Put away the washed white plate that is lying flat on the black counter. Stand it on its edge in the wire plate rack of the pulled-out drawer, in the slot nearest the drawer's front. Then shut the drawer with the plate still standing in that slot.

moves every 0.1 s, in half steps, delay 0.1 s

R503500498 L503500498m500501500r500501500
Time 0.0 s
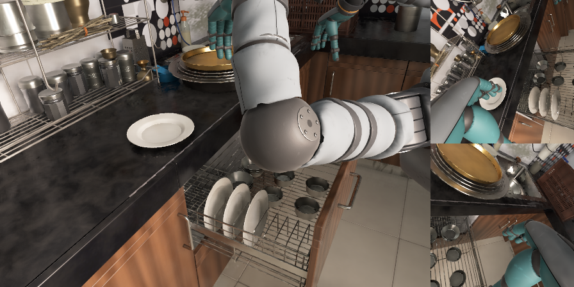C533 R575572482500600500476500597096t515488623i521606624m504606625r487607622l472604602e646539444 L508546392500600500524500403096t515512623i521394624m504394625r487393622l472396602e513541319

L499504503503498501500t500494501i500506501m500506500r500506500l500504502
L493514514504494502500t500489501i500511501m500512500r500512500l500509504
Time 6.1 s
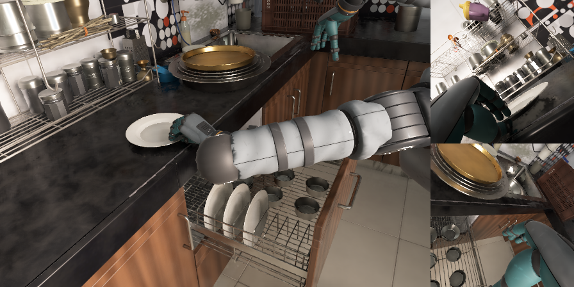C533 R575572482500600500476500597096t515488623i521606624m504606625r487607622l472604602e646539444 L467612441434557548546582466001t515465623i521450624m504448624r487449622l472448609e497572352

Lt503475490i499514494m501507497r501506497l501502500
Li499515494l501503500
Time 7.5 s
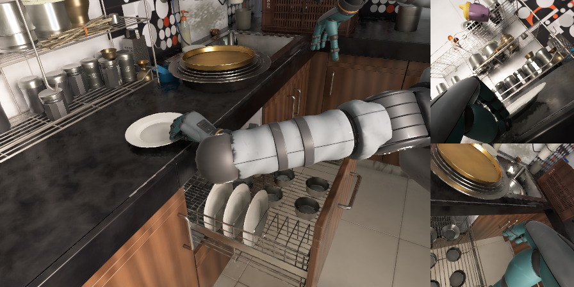C533 R574572482500600500476500597096t515488623i521606624m504606625r487607622l472604602e646539444 L467610441434558547547581466000t515464623i517450624m505450624r487451621l472451609e497571352

L503426498497500495500i502515493r501503499
L503418498497500495500
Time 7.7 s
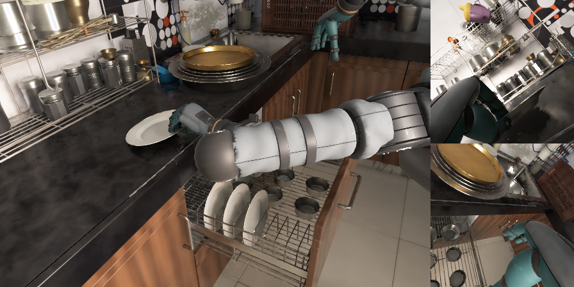C533 R575572482500600500476500597096t515488623i521606624m504606625r487607622l472604602e646539444 L467603441435560546549580465000t515463623i517450624m505450624r488452621l472451609e497568349

L505418497496500493500
L511418495495500492500t501477490i498515493
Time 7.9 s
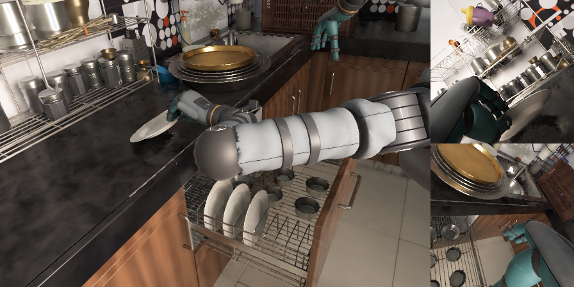C533 R575572482500600500476500597096t515488623i521606624m504606625r487607622l472604602e646539444 L467594441437563545551578463000t517463623i523449625m505450624r488452621l472451609e497565346

L523420495495500492500
L550432492492500488500
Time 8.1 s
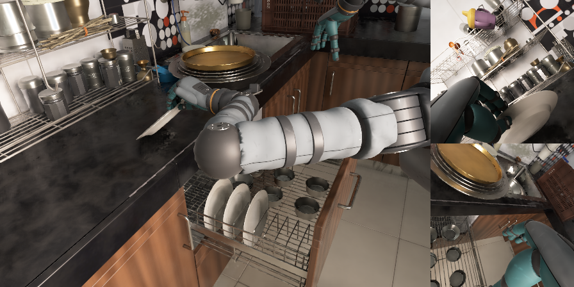C533 R575572482500600500476500597096t515488623i521606624m504606625r487607622l472604602e646539444 L469586440439566544553575461000t517462622i519448625m505450624r488452621l472451609e498563344

R503500498 L575446487489500483500t501480492i502521490m500506497
L594462487485502481500
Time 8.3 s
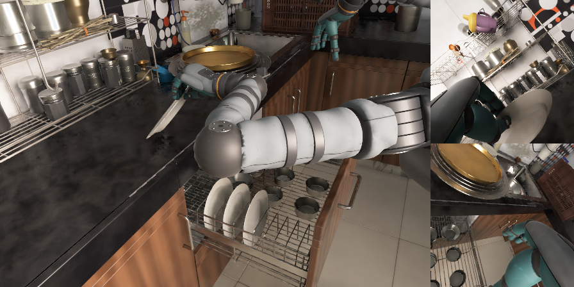C533 R575572482500600500476500597096t515488623i521606624m504606625r487607622l472604602e646539444 L475579439443571541557571459000t516461622i517448625m505450624r488453621l472451609e498562343

L601474487485502481500
L604484488484500479500t500479491i499518491
